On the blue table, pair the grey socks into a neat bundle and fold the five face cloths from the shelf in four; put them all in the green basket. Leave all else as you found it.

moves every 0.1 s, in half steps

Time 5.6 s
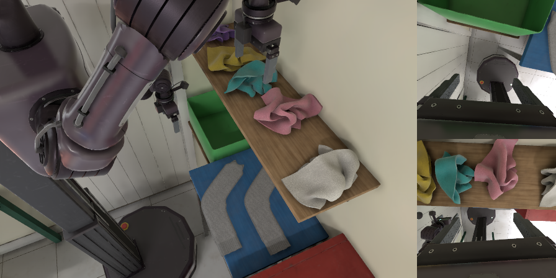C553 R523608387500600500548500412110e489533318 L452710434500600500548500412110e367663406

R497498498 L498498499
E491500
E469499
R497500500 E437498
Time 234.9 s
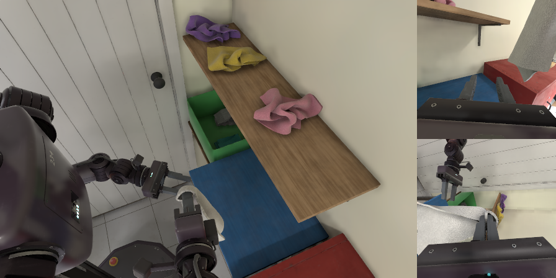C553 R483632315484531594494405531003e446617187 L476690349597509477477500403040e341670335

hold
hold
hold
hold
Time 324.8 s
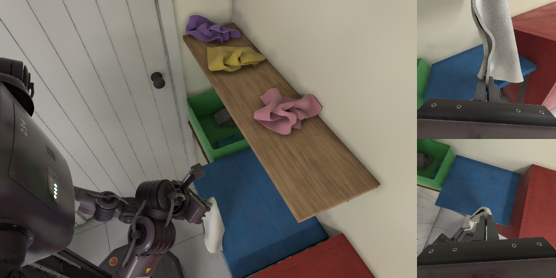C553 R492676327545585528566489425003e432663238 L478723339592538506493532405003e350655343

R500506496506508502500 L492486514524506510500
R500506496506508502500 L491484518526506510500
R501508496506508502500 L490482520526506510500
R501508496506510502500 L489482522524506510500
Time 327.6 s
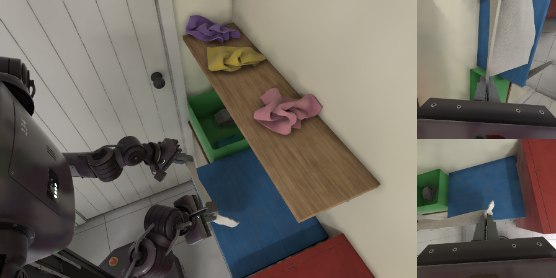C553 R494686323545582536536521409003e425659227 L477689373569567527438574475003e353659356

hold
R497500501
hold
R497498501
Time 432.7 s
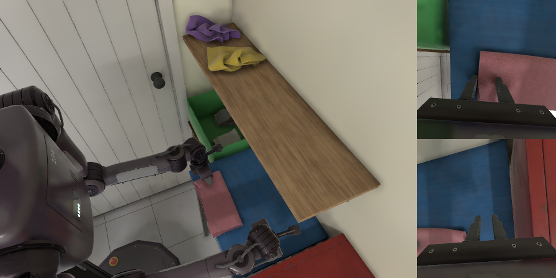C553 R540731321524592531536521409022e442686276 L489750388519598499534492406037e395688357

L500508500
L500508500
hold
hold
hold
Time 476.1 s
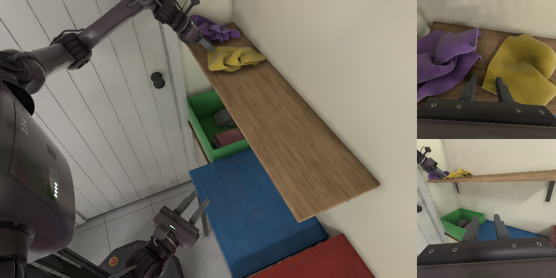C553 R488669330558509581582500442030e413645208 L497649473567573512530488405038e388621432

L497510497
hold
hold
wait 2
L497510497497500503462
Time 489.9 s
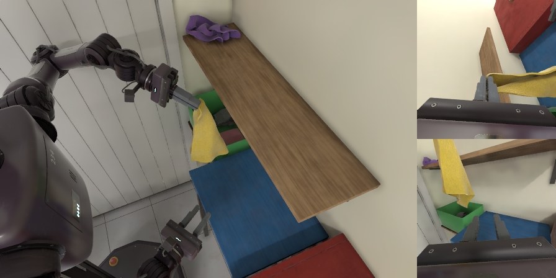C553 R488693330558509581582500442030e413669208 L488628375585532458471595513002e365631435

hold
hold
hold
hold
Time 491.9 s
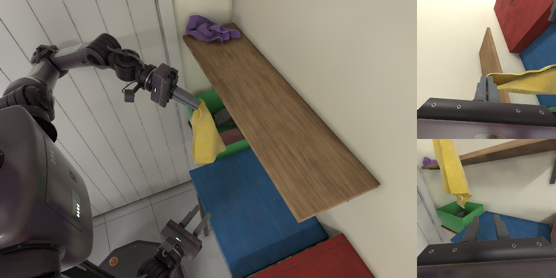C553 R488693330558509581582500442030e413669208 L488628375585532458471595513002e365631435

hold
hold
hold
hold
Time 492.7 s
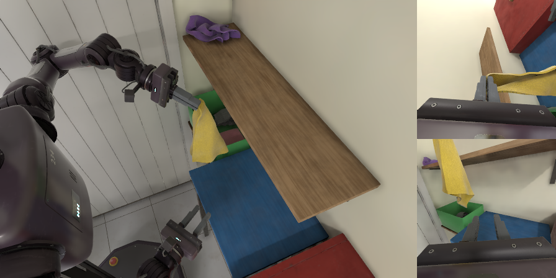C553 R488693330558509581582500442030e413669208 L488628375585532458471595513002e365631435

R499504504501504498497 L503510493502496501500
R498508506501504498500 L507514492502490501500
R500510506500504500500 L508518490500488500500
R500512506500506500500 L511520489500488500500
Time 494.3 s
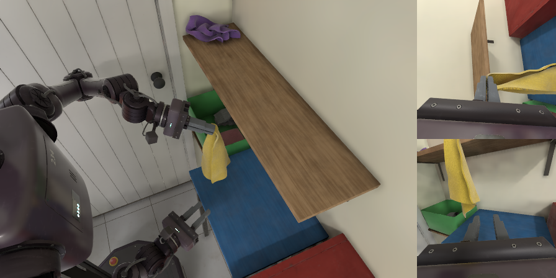C553 R488704338569509572572500431027e406678223 L498646368594533488467594503002e383653428

R498512506501506498500 L509520488502488501500
R500512506501506498500 L509520488500488500500
R499512508500506500500 L509520488500488500500
R499512508500506500500 L509520488501488498500
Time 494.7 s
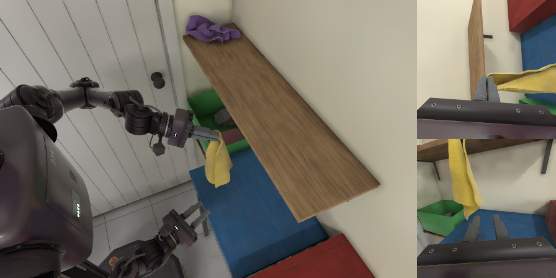C553 R488706340572509568569499427027e404679227 L500650366594534497466594501002e386659424

R500512506500506500500 L509520488500488500500
R500512506500504500500 L509518488500488500500
R498512506500504500500 L509518488500488500500
R498512506500506500500 L508518490500488500500
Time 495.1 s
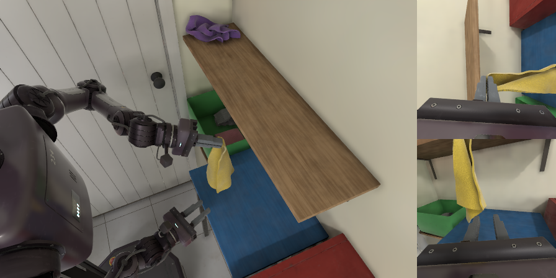C553 R488709341575509566566499425027e402681231 L503655364594534506466594498002e391659424

R498510506 L506516491500488500500e550478505
R499506504500504500500 L504512495
R499504502 L501508496500494500500
hold
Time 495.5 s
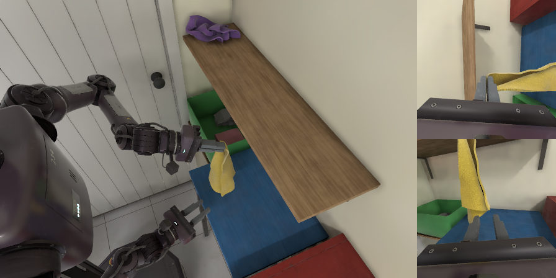C553 R488711343577509563563499423027e401681234 L504658363593534511466594496002e400654425

L499500497
hold
hold
hold
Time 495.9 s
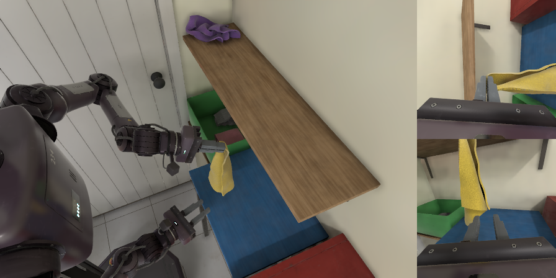C553 R488711343577509563563499423027e401681234 L504659363593534512466594496002e401654425

hold
R499500497
R500500496
hold
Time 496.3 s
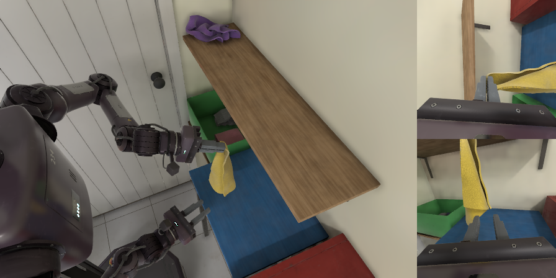C553 R488711342577509563563499423027e401681234 L504659363593534512466594496002e401654425

hold
hold
hold
hold
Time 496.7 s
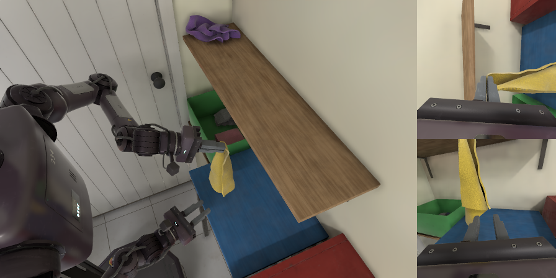C553 R489711342577509563563499423027e401681234 L504659363593534512466594496002e401654425

hold
hold
hold
hold
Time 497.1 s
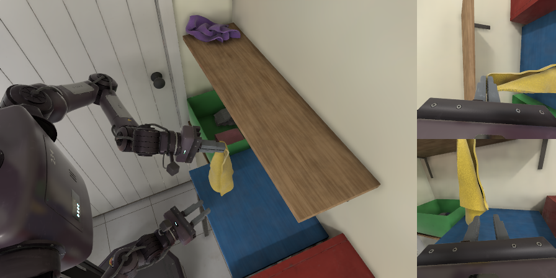C553 R489711342577509563563499423027e401681234 L504659363593534512466594496002e401654425

hold
hold
hold
hold
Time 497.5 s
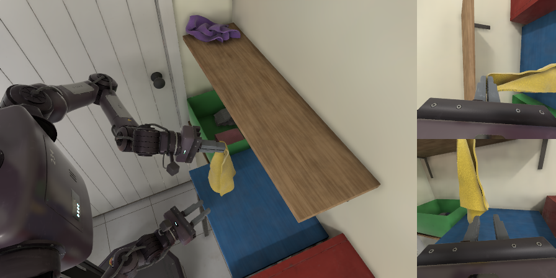C553 R489711342577509563563499423027e401681234 L504659363593534512466594496002e401654425

hold
hold
hold
hold
hold
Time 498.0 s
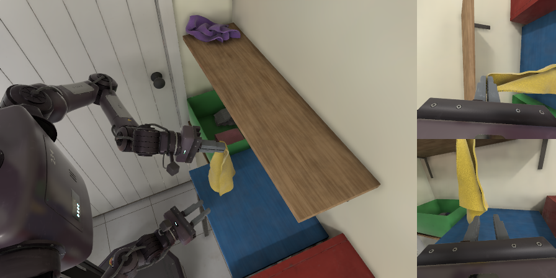C553 R489711342577509563563499423027e401681234 L504659363593534512466594496002e401654425

hold
hold
hold
hold
hold
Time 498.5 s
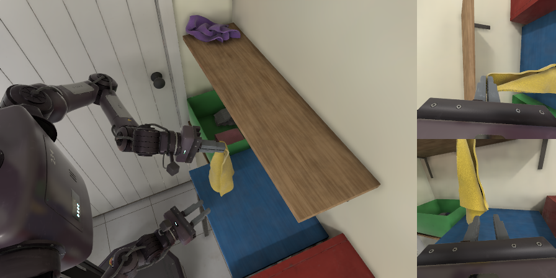C553 R489711342577509563563499423027e401681234 L504659363593534512466594496002e401654425

hold
hold
hold
hold
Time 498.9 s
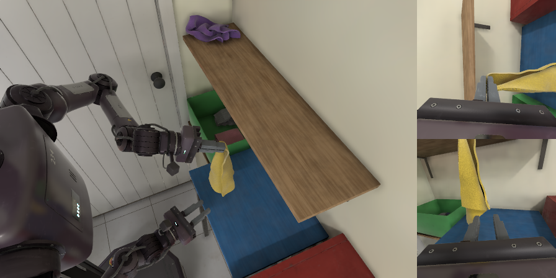C553 R489711342577509563563499423027e401681234 L504659363593534512466594496002e401654425

hold
hold
hold
hold
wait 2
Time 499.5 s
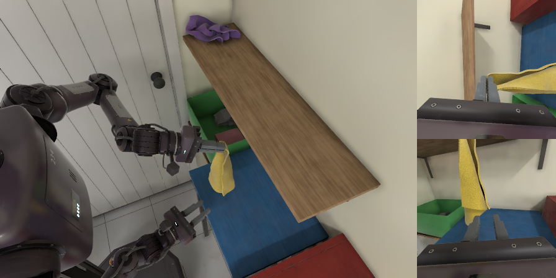C553 R489711342577509563563499423027e401681234 L504659363593534512466594496002e401654425

R506498502497502497500
R514500508493506495500
R523500513490510492500
R528500516485512490500
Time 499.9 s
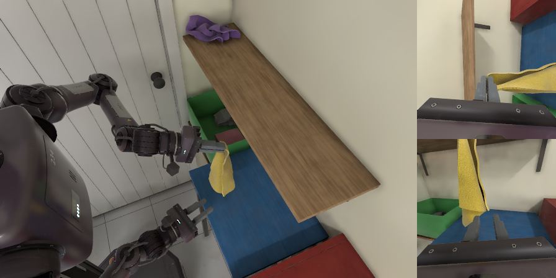C553 R492712344580509560560494420027e402683239 L504659363593534512466594496002e401654425

R532500517483512489500
R532500517485512490500
R532500517
R532500517
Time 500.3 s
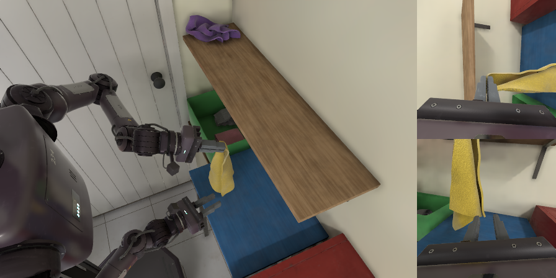C553 R499712348585509552553481417027e405686248 L504659363593534512466594496002e401654425

R532500517500500500500
R532502513
R530502510
R527502509
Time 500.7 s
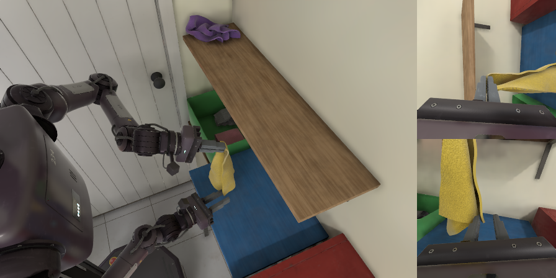C553 R506713352585509552553481417027e410688252 L504659363593534512466594496002e401654425

R519500506
R512500503
R506498500
hold
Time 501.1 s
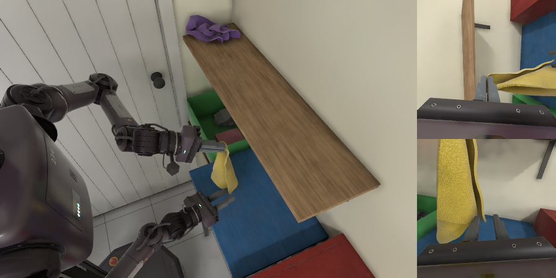C553 R510713353585509552553481417027e412688254 L504659363593534512466594496002e401654425

hold
hold
hold
hold
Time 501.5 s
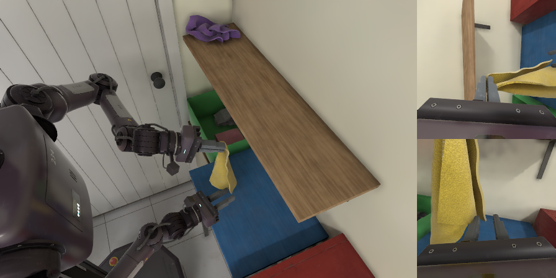C553 R510713353585509552553481417027e412688254 L504658363593534512466594496002e401654425

hold
hold
hold
hold
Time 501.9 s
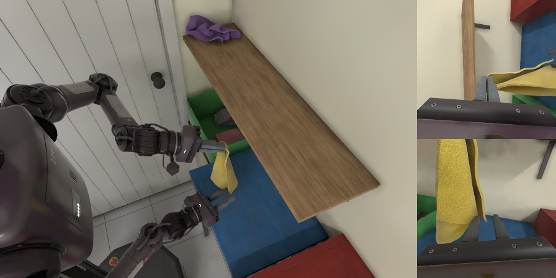C553 R510713353585509552553481417027e412688254 L504659363593534512466594496002e401654425

hold
hold
hold
hold
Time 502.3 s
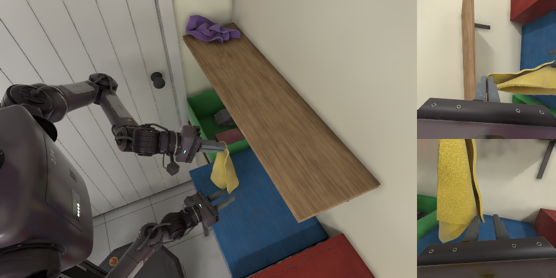C553 R510713353585509552553481417027e412688254 L504659363593534512466594496002e401654425

hold
hold
hold
hold
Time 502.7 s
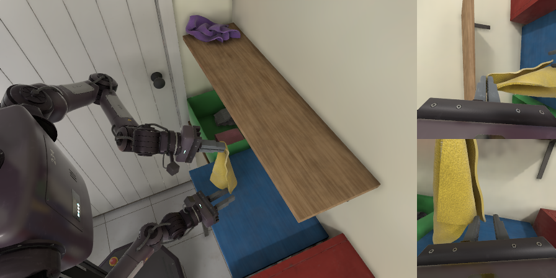C553 R510713353585509552553481417027e412688254 L504659363593534512466594496002e401654425

hold
hold
hold
hold
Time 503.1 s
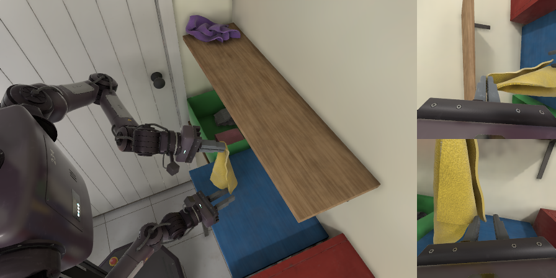C553 R510713353585509552553481417027e412688254 L504659363593534512466594496002e401654425

hold
hold
hold
hold
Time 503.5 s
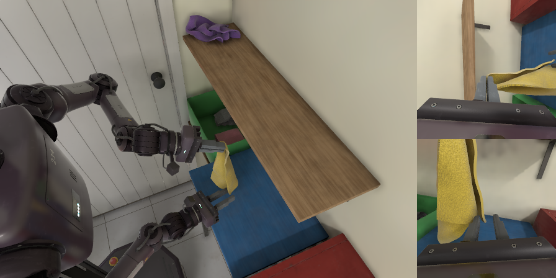C553 R510713353585509552553481417027e412688254 L504659363593534512466594496002e401654425

hold
hold
hold
R500500496
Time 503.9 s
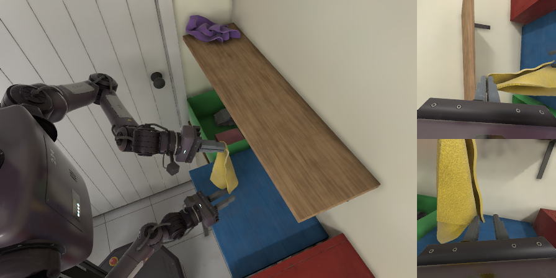C553 R510713353585509552553481417027e412688254 L504659363593534512466594496002e401654425

R501500492
R502500490
R503500488
R503500488
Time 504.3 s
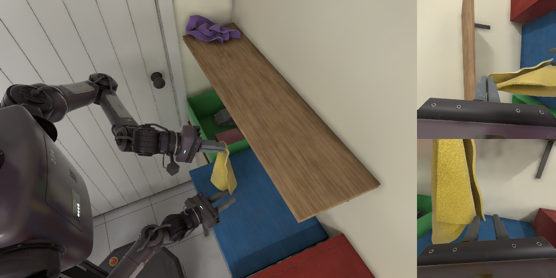C553 R510713352585509552553481417027e412688253 L504659363593534512466594496002e401654425

R502500490
R501500492
hold
hold
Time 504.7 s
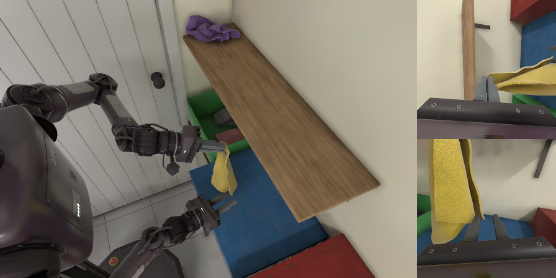C553 R511713350585509552553481417027e412688252 L504659363593534512466594496002e401654425

R499498497
hold
hold
hold
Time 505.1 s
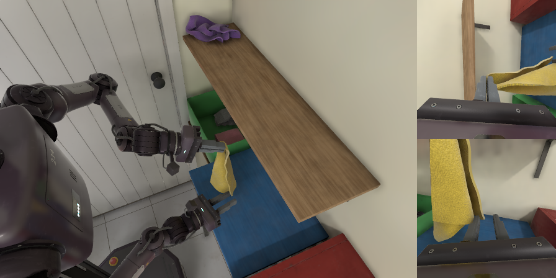C553 R511713350585509552553481417027e412688252 L504659363593534512466594496002e401654425

hold
hold
hold
hold
